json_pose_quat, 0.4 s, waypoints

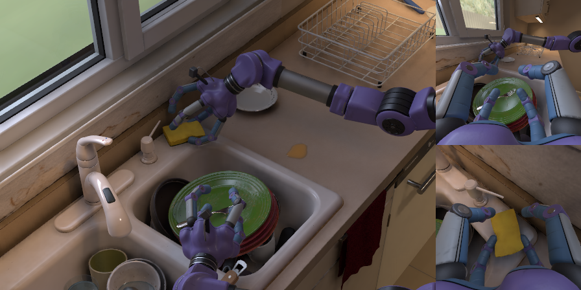R 908 -443 60, 73 19 -66, -28 -80 -53, 82, tips 0 -51 179, 52 0 179, 1 50 179, -51 -1 178. L 736 -64 150, -1 -100 0, -71 1 70, 66, tips 0 43 179, 43 0 179, 0 -43 179, -42 0 179. Camera 502 1104 1362, 15 -74 -66, -98 -17 -3
{"right": {"position": [0.908, -0.443, 0.060], "rotation": [0.205, -0.879, 0.242, -0.356], "gripper": 0.082, "thumb": [0.000, -0.051, 0.179], "index": [0.052, 0.000, 0.179], "middle": [0.001, 0.050, 0.179], "ring": [-0.051, -0.001, 0.178]}, "left": {"position": [0.736, -0.064, 0.150], "rotation": [0.653, 0.652, -0.275, 0.268], "gripper": 0.066, "thumb": [0.000, 0.043, 0.179], "index": [0.043, 0.000, 0.179], "middle": [0.000, -0.043, 0.179], "ring": [-0.042, 0.000, 0.179]}}

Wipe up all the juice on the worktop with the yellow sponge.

{"right": {"position": [0.854, -0.441, 0.078], "rotation": [0.206, -0.879, 0.242, -0.355], "gripper": 0.083, "middle": [-0.002, 0.051, 0.179], "ring": [-0.050, 0.003, 0.178]}, "left": {"gripper": 0.065, "thumb": [0.000, 0.042, 0.179]}}
